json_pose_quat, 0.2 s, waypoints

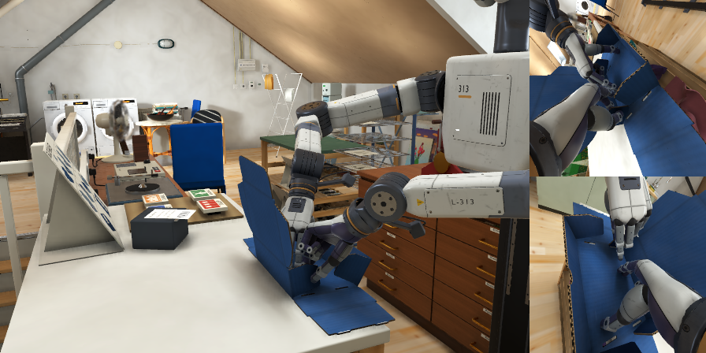R 568 -39 865, 2 2 -100, 65 76 3, 96, tips 16 -10 122, 24 106 124, 6 106 125, -10 40 66, -21 39 60. L 601 96 888, 51 -1 -86, 2 100 0, 17, tips 17 -52 121, 21 -105 124, 5 -63 119, -10 -40 66, -21 -39 60. Base. Camera 969 810 1264, -34 -91 -22, -93 36 -3
{"right": {"position": [0.568, -0.039, 0.865], "rotation": [0.009, 0.349, 0.937, 0.011], "gripper": 0.096, "thumb": [0.016, -0.010, 0.122], "index": [0.024, 0.106, 0.124], "middle": [0.006, 0.106, 0.125], "ring": [-0.010, 0.040, 0.066], "little": [-0.021, 0.039, 0.060]}, "left": {"position": [0.601, 0.096, 0.888], "rotation": [0.263, 0.009, 0.965, -0.004], "gripper": 0.017, "thumb": [0.017, -0.052, 0.121], "index": [0.021, -0.105, 0.124], "middle": [0.005, -0.063, 0.119], "ring": [-0.010, -0.040, 0.066], "little": [-0.021, -0.039, 0.060]}, "base": [0.000, 0.000, 0.000]}

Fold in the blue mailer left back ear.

{"right": {"position": [0.568, -0.043, 0.850], "rotation": [0.002, 0.351, 0.936, -0.001], "thumb": [0.018, -0.008, 0.122], "middle": [0.004, 0.106, 0.127], "ring": [-0.010, 0.040, 0.067], "little": [-0.021, 0.039, 0.061]}, "left": {"position": [0.601, 0.098, 0.879], "rotation": [0.256, 0.012, 0.966, -0.007], "gripper": 0.002, "thumb": [0.023, -0.066, 0.112], "middle": [0.005, -0.051, 0.113], "ring": [-0.010, -0.041, 0.066], "little": [-0.021, -0.038, 0.060]}}
